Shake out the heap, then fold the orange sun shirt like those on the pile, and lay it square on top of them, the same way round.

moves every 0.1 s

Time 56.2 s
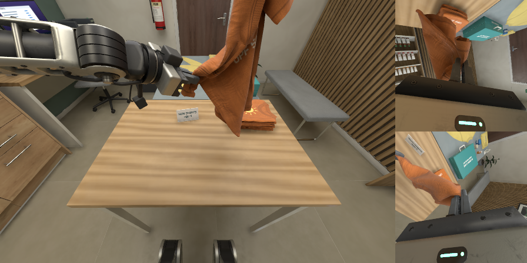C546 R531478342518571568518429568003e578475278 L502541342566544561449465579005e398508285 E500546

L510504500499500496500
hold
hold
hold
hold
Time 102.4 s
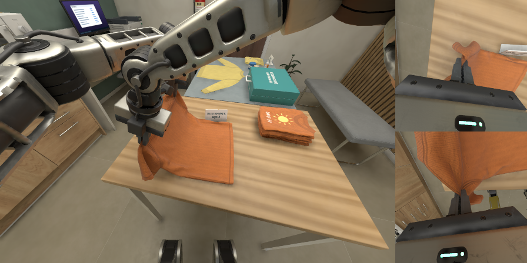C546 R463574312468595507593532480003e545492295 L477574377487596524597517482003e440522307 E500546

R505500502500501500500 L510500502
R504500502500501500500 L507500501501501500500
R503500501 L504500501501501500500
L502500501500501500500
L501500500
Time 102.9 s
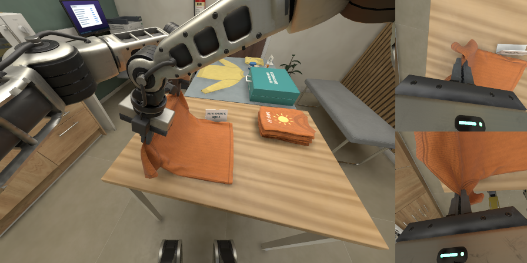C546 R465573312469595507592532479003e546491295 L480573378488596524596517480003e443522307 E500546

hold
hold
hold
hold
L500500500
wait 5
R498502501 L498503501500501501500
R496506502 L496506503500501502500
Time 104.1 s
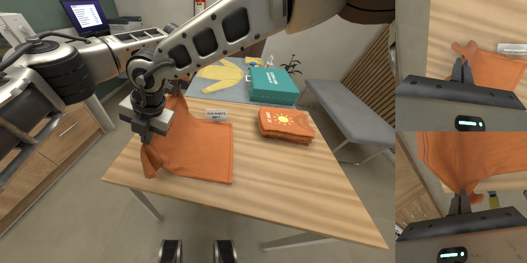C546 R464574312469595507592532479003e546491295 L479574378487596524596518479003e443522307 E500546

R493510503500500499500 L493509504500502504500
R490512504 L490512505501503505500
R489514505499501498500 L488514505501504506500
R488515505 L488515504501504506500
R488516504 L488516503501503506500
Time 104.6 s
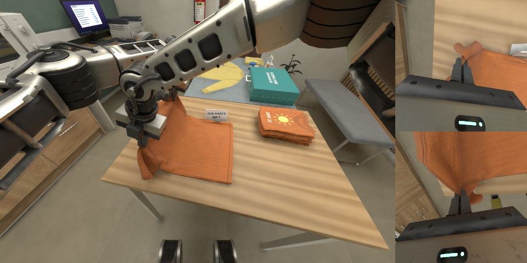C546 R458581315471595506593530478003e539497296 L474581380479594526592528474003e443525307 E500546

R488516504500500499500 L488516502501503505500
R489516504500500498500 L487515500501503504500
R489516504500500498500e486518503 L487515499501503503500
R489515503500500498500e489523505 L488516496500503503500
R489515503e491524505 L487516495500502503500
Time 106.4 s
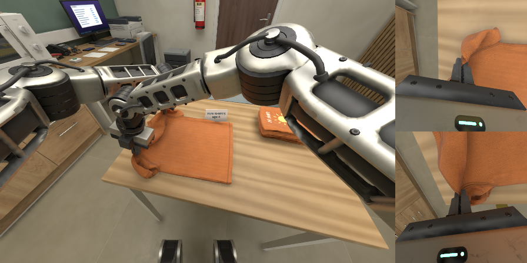C546 R448596318476597505594525478003e527518299 L461596376474592530588535467003e431531306 E500546

R491509502501500502500e496513500 L492508503498497493500
R491510502501500503500e497515501 L491510503498497492500
R491511502e497517500 L492511504497497491500
R493512502501500502500e497515500 L493512505498497491500
R494512501501501502500e498514500 L495512505498497491500
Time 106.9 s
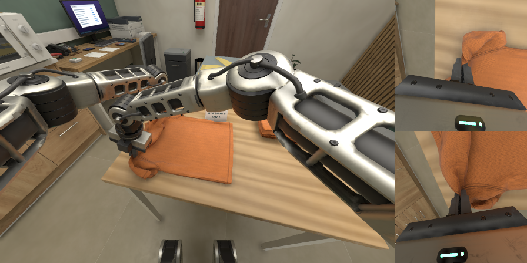C546 R443602319472596506594528479003e525526299 L457601378486596525593521471003e427535305 E500546

R495512500500501503500e499513500 L497513505498497491500e500506499
R495513499500500502500e499513499 L498512507498497491500e504511500
R496512499501500502500e498511499 L499512508499497491500e506513501
R497511498 L500512507499497492500
R498509498500500501500 L500509506499498494500
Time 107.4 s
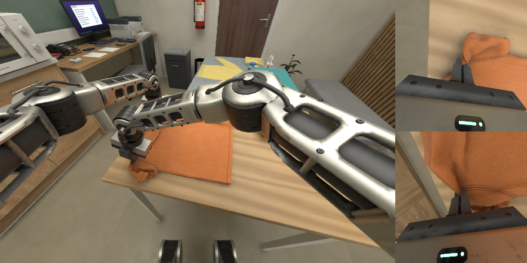C546 R441608319469595508592532478003e525532299 L456608382501598521597504476003e430541304 E500546

R499507499500500501500e502507500 L500507505499499496500
Re501507501 L501503503500499497500
R500501499
hold
hold
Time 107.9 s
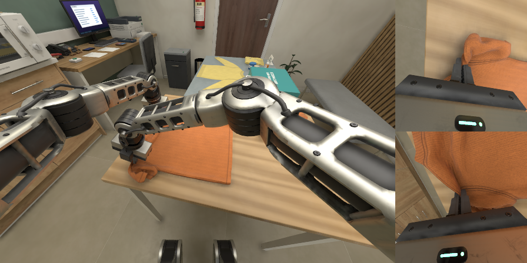C546 R441610318468595508592532478003e525534299 L456610383505598520597500478003e431542305 E500546

hold
hold
hold
L499500501
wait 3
R500498500500500500540 L499499500500500500540
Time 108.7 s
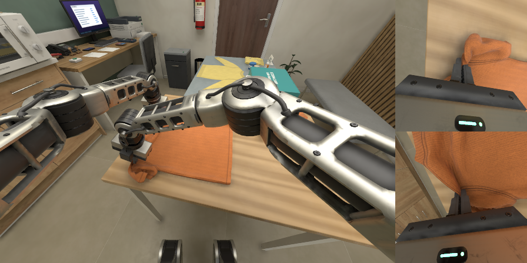C546 R441610318468595508592532478003e525534299 L456610383505598520597500478003e432542305 E500546

R500496500500500500540 L498497501500500500540
R500495501500500500522 L497495501500500500532
R500494500 L497493501
R501488500 L497488500
R502481499 L497482499
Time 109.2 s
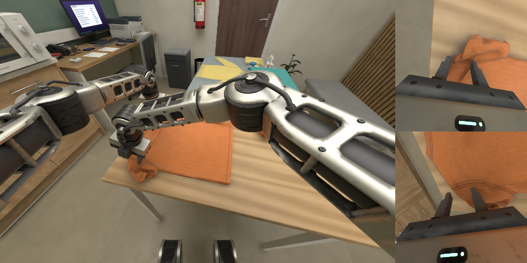C546 R441605318468595508592532478045e525532299 L454605384505598520597500477045e430540305 E500546

R505473499 L497473498
R508468498500499500500 L497466497
R514469497501494498500 L496468495499496500500
R519473495502487496500 L496473493497492499500
R527477494502484495500 L496476491497490499500
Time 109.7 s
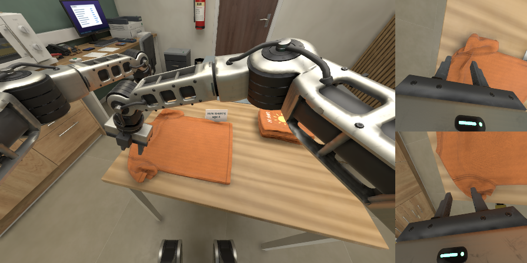C546 R448590316471596506595529491045e532522302 L452590381504598519599499485045e425533304 E500546

R534479492503484495500 L496477490497490499500
R540480491503483495500 L496480488497490499500
R544482490503483494500 L496482487497489499500
R547485490503483494500 L495484485497489499500
R548488490502483494500 L495485484497489499500
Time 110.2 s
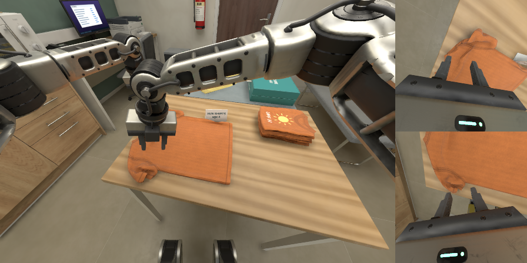C546 R471580311479598504596520522045e551512304 L450579374503599514600497505045e418527302 E500546

R548490490502484494500 L495487483497490499500
R546493490502484494500 L496489483497490499500
R542496491502483495500 L495490481497489499500
R538498492502483496500 L496492480497487499500
R535500492502483496500e527496494 L495492479497486499500
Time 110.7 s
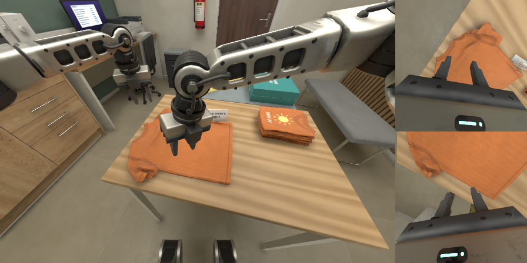C546 R493577306486599503585510551045e570508302 L448574364502600510596496526045e410524298 E500546

R533501492501483496500e526497493 L495492477497485499500
R532501492500482496500e526499493 L495492474498484500500
R532500493500482497500 L495493473498484500500
R531500493500483497500 L494493470498485499500
R530501493501483497500 L494494468497485499500
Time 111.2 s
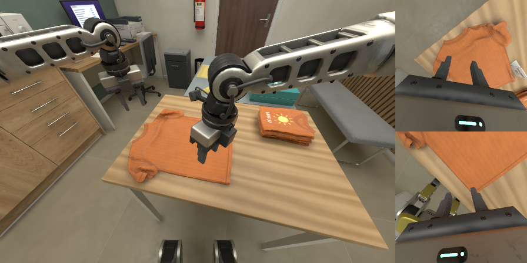C546 R510578302492600500565505576045e584508298 L445570349500600507585496553045e400522291 E500546

R529500493501483497500 L494495466497484500500
R529500494501483497500 L495495465497484500500
R529500494500483496500 L494495463498484499500
R527500494500483497500 L494496462498484499500
R525500494501483497500 L494498462497485500500
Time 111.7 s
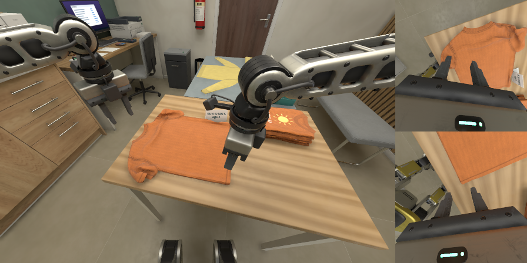C546 R526578299497600500538502593045e597510291 L441568330500600503566498575045e390522281 E500546

R522500495501485497500 L495499465497487500500
R517500497500489498500 L496499472498490499500e488498483
R511500498500492498500e509497493 L497499480499493499500
R506500498 L498500490499496500500
hold
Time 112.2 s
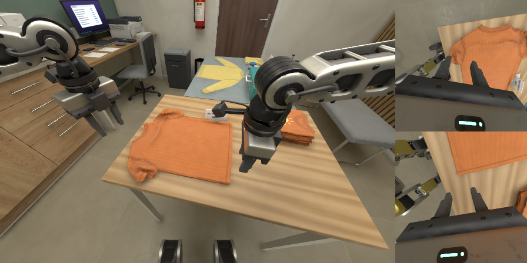C546 R532577297500600500523500597045e603509287 L440567319500600500554500584045e384521273 E500546

R500501501500500500500
hold
R500500500
R500500500500500500495 L501500499500500500495
R498502500 L503503495
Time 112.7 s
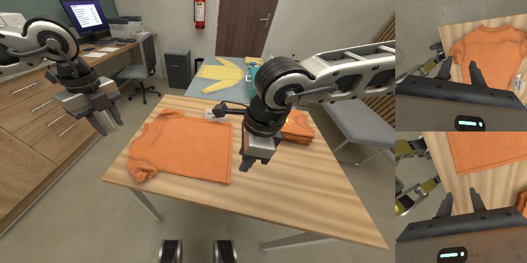C546 R532578297500600500523500597040e603509287 L440568318500600500554500584040e384521273 E500546

R496505500 L505508490500501500500
R494509500 L508513484
R493512500 L510518479500501500500
R492515501 L511521476500502500500
R492518500 L511523476500502500500
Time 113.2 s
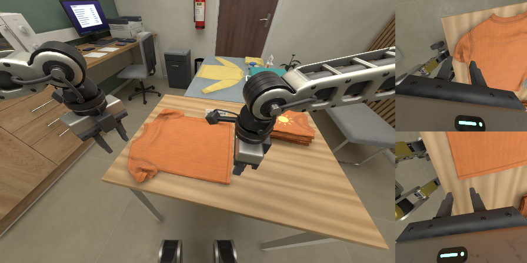C546 R529584298500600500523500597040e599512290 L445576308500600500557500582040e383524272 E500546

R492519500 L511525478500502500500
R493519500 L509526481
R494520501 L508527484500502500500
R495521501 L506527487
R497522500 L505528491499502500500
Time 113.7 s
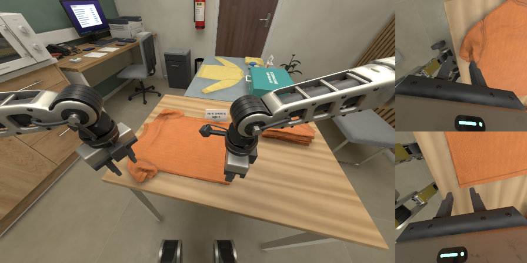C546 R525595298500600500523500597040e595517295 L449590300499600500559500581040e383529272 E500546

R498523499 L503528494
R499523500 L501529497500501499500e501507501
R500524500 L500530499e501507501
R500524500 L500529500e502510502
R500523500 L500527500
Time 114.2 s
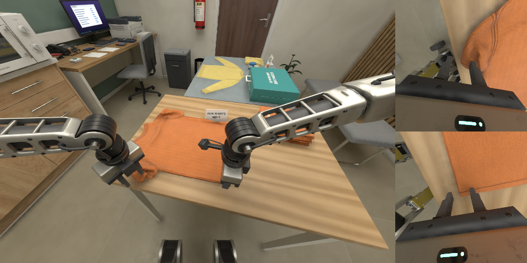C546 R525608297500600500522500597040e592525297 L449606298500600500560500580040e383534273 E500546

R500518501 L500522500
R500513500 L500516500
R500507500 L500508500
hold
hold
hold
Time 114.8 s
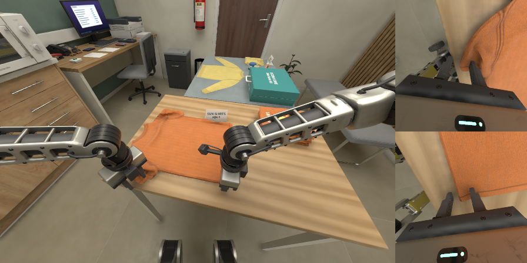C546 R525612298500600501522499597040e591528298 L449612299501600500560499580040e384537274 E500546

R501501502499500500497 L500502500499500501497
R501501504e501496500 L500502501
R501501505499500500497 L500502501499500501497
R501501505500500500500
R501501505500500500497 L499502500499500501497
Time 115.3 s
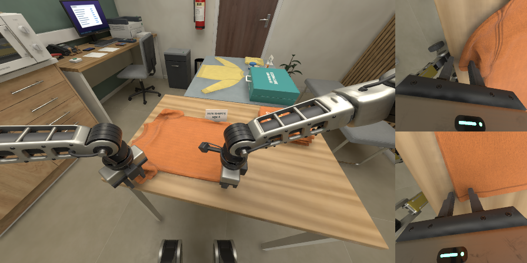C546 R525612299500600500522500597033e591527298 L450611299500600500560499580035e384537274 E500546

R501501505 L499502501
R501501504500500500497 L499502501499500500497
R501501503
R501501502500500500497 L499502500500500501497
hold
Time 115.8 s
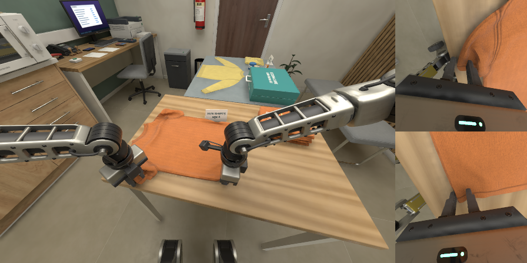C546 R526612301500600501522499597024e592527298 L450611300501600501560499580026e385537275 E500546

R501501500499500500497 L499502499499500501497
hold
R500501500499500500497 L499502499499500500497
hold
R500501499500500500497 L498502499499500501497
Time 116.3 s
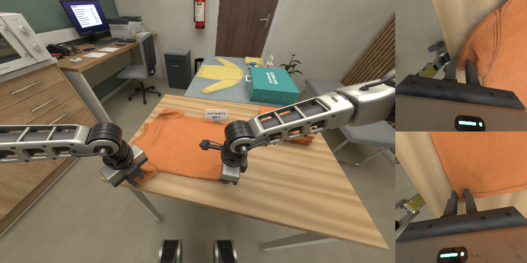C546 R526612301500600500522500597018e592527298 L450611300501600501561499580021e384537274 E500546

hold
R500501499500500500497 L499502499499500501497
hold
R500501500499500500497 L499502499499499500497
hold
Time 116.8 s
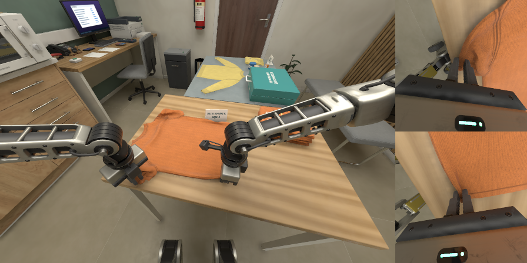C546 R526612301500600501522500597009e592527298 L450611300500600501560499580013e385537275 E500546

R500501499499500500497 L499503499499500501497
L499503499499500501494
L498502499499500501495
hold
hold
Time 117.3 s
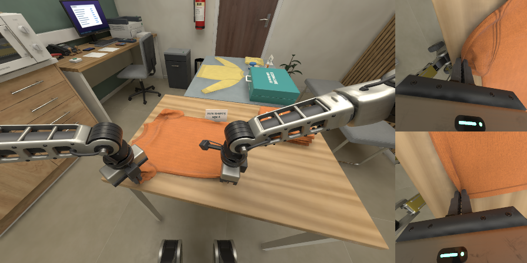C546 R526612301500600500522500597004e592527298 L450611300500600501560499580003e385537275 E500546

hold
hold
R501499500 L496499497499501500500
R501497500 L493494496499502500500
R500494500 L490488496500503500500
R500491500 L488482497500503500500
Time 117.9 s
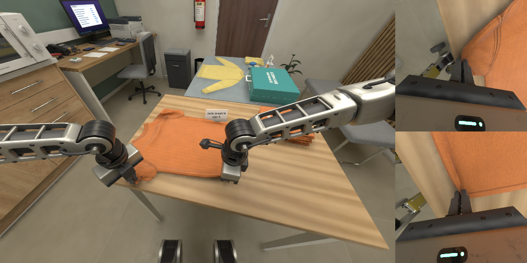C546 R526610301500600500522500597004e592526297 L447608298500600500563499578003e383536272 E500546

R500491501 L490480499499502499500
R500492501498500500500 L493479503498499496500
R501492502497500501500 L497479509498495494500
R501492503496500501500 L500480515497492492500
R501494504496500501500 L503481520497490491500
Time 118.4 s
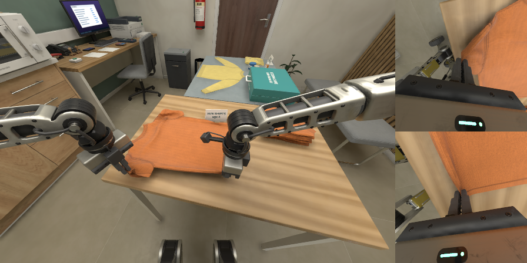C546 R526606302499600495522505597004e594524297 L445597303511599497557497582003e379532266 E500546

R501495505496500501500 L504482523497490491500
R501495506496500501500 L504483524497491491500
R502495506496500501500 L505484524496491492500
R502496507495500501500 L505485523496489493500
R502497507493500501500 L505486523495488494500e506495512
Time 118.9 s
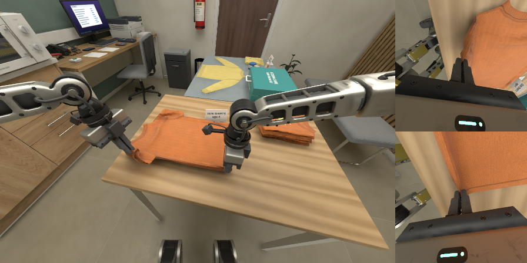C546 R527603305497599487522514596004e595524296 L447588315526596493540495592003e380531268 E500546

R502497508492500501500 L505487524495488494500e506495512
R502497509492500502500 L505487525495488495500e507497513
R502498509492500502500 L505489524495488495500e508499514
R503498510493500502500 L506491524495488495500e509499514
R502498509493500501500 L506496524496488497500e510500516
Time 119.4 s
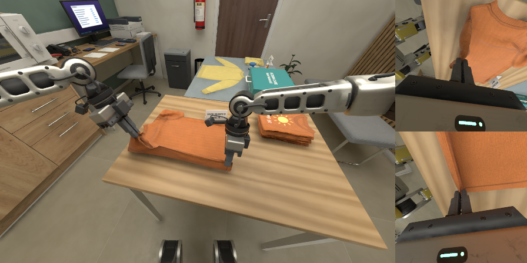C546 R528603310493596473522528593004e594527296 L450583328537592491518502598003e385530275 E500546

R502500508492500501500 L506501524496488500500e511500516
R502501509492500502500 L505505524497488503500e515500518
R502502509493500502500 L505509525497488505500e516498518
R502503508493500501500 L505513524497488506500e518501520
R502503508493500501500 L505515523497488507500e519501519
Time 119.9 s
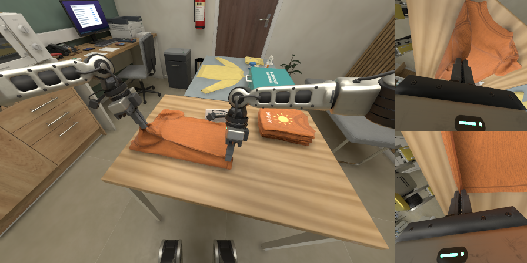C546 R529603315491591459521542588004e591530298 L453586341532594493496509599003e393529285 E500546

R502504508493500502500 L505517522498487507500
R502504507493500502500 L505517521498487507500
R501504506494500501500 L504517519499488507500
R500503505495500501500 L504515518500489508500
R501504505495500501500 L504515517500489508500
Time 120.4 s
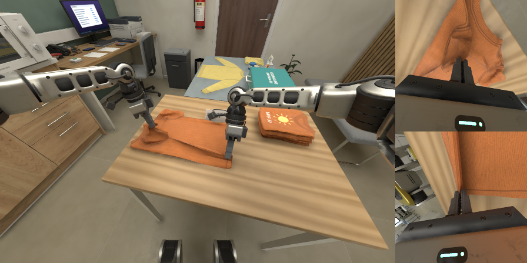C546 R530604318488586450519552583004e587534300 L455594351522598496474510596003e404531294 E500546

R502504505496500501500 L504515516501489509500
R501505504496500501500 L503517515501489509500
R501504504495500501500 L503516514501489509500
R501504504496500501500 L502515512501489508500
R501504502496500501500 L502514510501491507500
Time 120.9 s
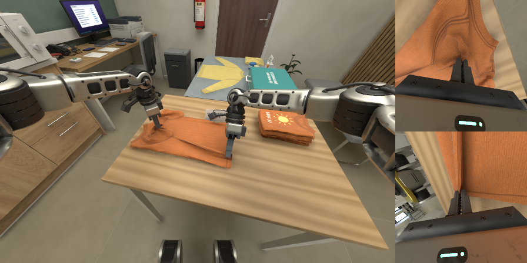C546 R530607320487581443518559579004e583538301 L457603358507600499454504589003e414532300 E500546

R501503501 L502512507500493506500
R500502501498500500500 L501508505500495505500
L500504503
R500501500 L500501501501499501500
hold
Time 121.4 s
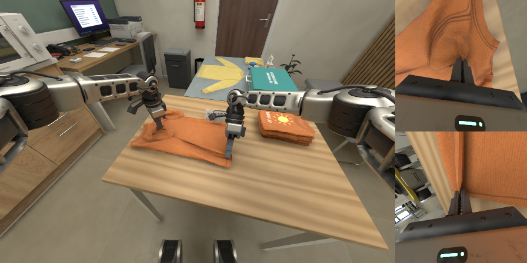C546 R530608321486579440518561577004e582539301 L458607361500600500447500585003e420534302 E500546

hold
hold
R501500502 L499501501
R501500505
R501501506 L499502501
R501501506 L499502501
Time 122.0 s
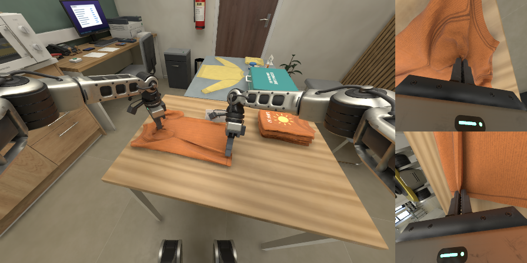C546 R531608323486579440518561577004e581540302 L457607361500600500447499585003e420534302 E500546

R502501506 L499502501
R502501506
hold
R500500501
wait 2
R500500500500500500522 L499501500499500500527
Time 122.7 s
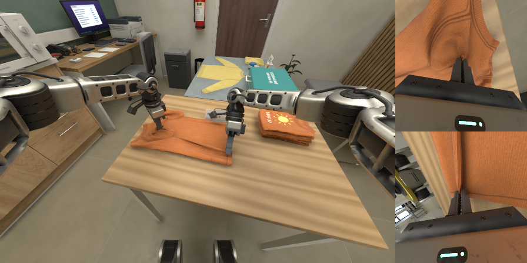C546 R531608325486579440518561577004e579540302 L457607361500600500447499585003e420534302 E500546

hold
L500500500500500500500
hold
R500498502 L500498501
R501495504 L500497502
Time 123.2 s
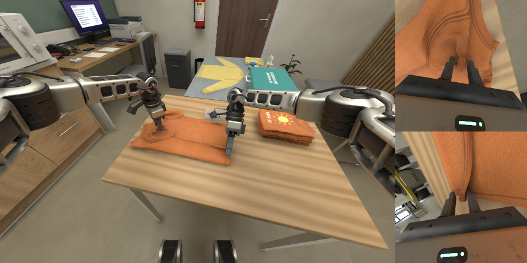C546 R531608325486579440518561577026e579540302 L457607362500600500447500585030e420534302 E500546

R501492506 L501492502
R502490508 L501487501
R503485512 L501479502
R503480516 L500473502
R503477516503500500500 L500470502500503500500
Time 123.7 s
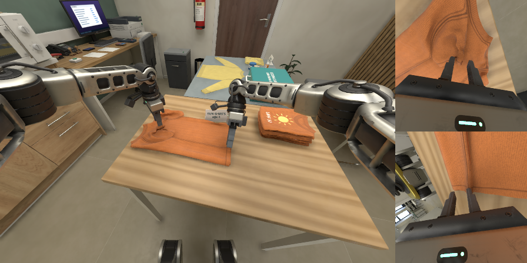C546 R533601330486579440518561577026e576538303 L457599363500600500447500585030e420530302 E500546

R503477513508500498500 L500470501500510500500
R504478511512500497500 L501472501500515500500
R504479510514500497500 L501474501500517500500
R504480509514500497500e515476495 L500475501500517500500
R505480509514500497500e514476494 L500475501500517500500
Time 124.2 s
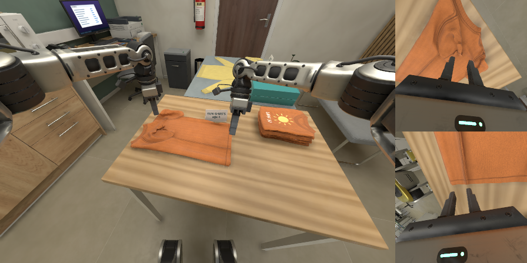C546 R534589336490590458520543588026e582527302 L458584363500600500470500595030e419524302 E500546

R505481508514500497500 L500477500500517500500
R505482507514500497500 L501479500499517500500
R506483506513500497500 L500482501499517500500
R506484506513500497500 L500485501500517500500
R506486505513500497500 L500488500500516500500
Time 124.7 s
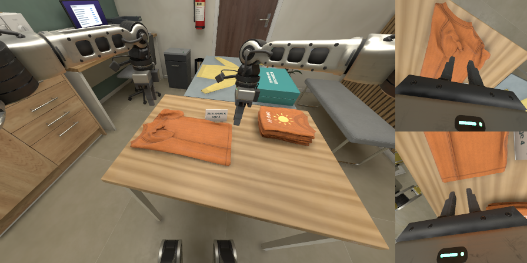C546 R538579340495598482522518596026e589516298 L458573363500600500502500600030e420519302 E500546

R506488504513500497500 L500490500500515500500
R505490503511500497500 L500494500500513500500
R503493502508500498500 L500497500500509500500
R502496501505500499500 L500499500500506500500
hold
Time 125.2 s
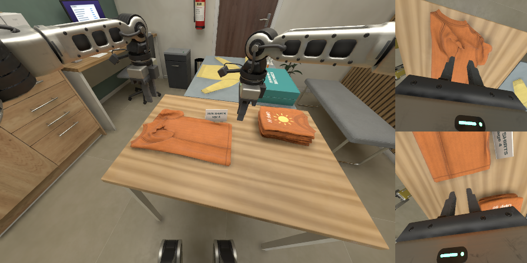C546 R540575342500600500522500597026e594512294 L458570363500600500522500597030e421518302 E500546

hold
hold
B504500497
B516500490
B532499480
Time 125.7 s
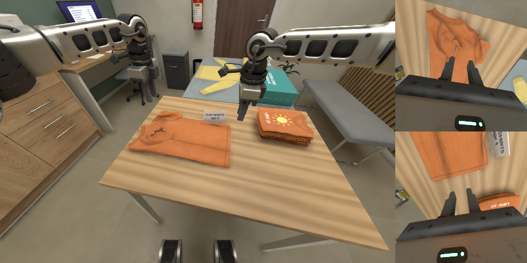C546 R540574342500600500522500597026e594512295 L458569364500600500523500597030e421518303 E500546

L501502503 B546499471
R502502502 B551499467
B549499468
B539499475
R499499499 B524499484
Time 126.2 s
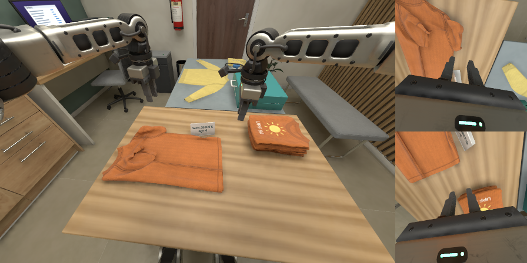C546 R540575341500600500522500597026e594512292 L458570363500600500523500597030e420518299 E500546

L499499498
hold
hold
hold
hold
